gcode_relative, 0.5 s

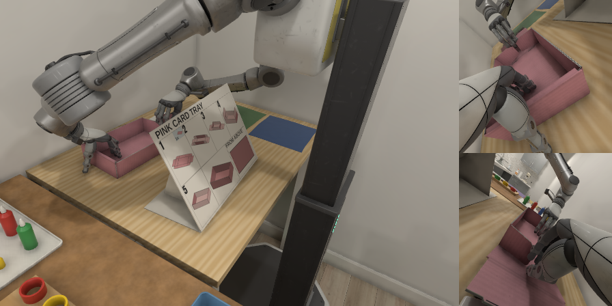R 539 -44 45, 2 37 -93, 5 93 37, 9, tips 16 38 135, 25 62 136, 7 63 136, -11 63 131. L 571 251 17, 1 -2 -100, 5 100 -2, 104, tips 9 10 133, 25 -112 135, 7 -113 135, -11 -113 132. Base. Camera -196 785 630, 40 -74 -54, -86 -51 7

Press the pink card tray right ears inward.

T1 G91 G1 X0.7 Y14.5 Z1.2 A0.0 B0.0 C0.0 S8.2
T2 G91 G1 X0.0 Y0.3 Z-0.1
